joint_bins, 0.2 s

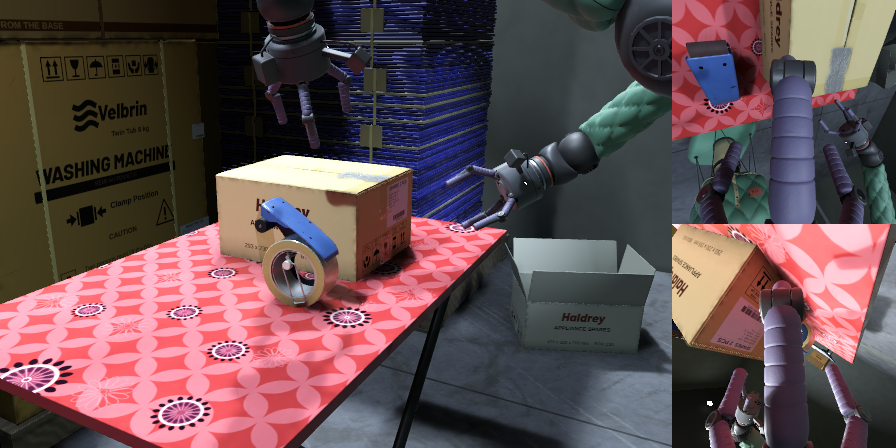R joints 10 52 14 67 63 50 -19, 722 -60 83, 35 83 -44, -44 -27 -86, 102. L joints 6 43 -3 57 2 69 50, 715 247 265, 23 -35 -91, 81 -44 38, 102. Torso joints 120. Camera -102 693 392, 82 -49 -29, -51 -86 0

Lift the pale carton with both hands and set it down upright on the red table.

132 136 133 122 159 137 116 255 126 135 129 122 132 118 150 255 128
